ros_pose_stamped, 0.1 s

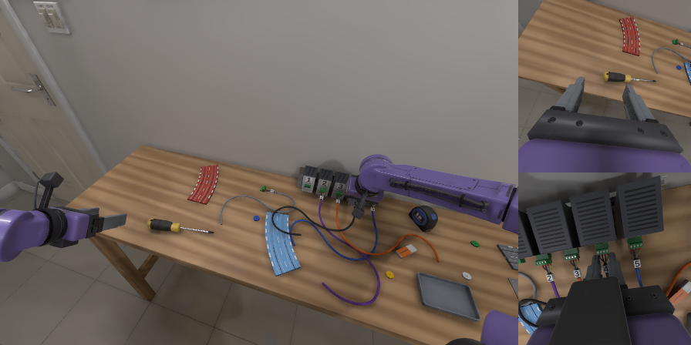R 512 -456 853, 30 -21 -93, -56 -83 1, 17. L 556 253 965, 63 -34 -70, -48 -88 0, 70. Base. Camera 124 -19 1417, 72 -20 -66, -27 -96 0
right_pose: {position: {x: 0.5116, y: -0.4558, z: 0.8532}, orientation: {x: 0.939, y: -0.286, z: 0.179, w: 0.057}}
right_gripper: {position: 0.0168}
left_pose: {position: {x: 0.5562, y: 0.2532, z: 0.9652}, orientation: {x: 0.894, y: -0.228, z: 0.375, w: 0.095}}
left_gripper: {position: 0.0703}
base: {forward: 0.0000, left: 0.0000, turn_left: 0.000}

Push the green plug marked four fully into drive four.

right_pose: {position: {x: 0.5187, y: -0.4598, z: 0.8521}, orientation: {x: 0.939, y: -0.286, z: 0.184, w: 0.057}}
right_gripper: {position: 0.0115}
left_pose: {position: {x: 0.5602, y: 0.2511, z: 0.9633}, orientation: {x: 0.895, y: -0.228, z: 0.372, w: 0.095}}
base: {forward: 0.0002, left: 0.0000, turn_left: 0.000}
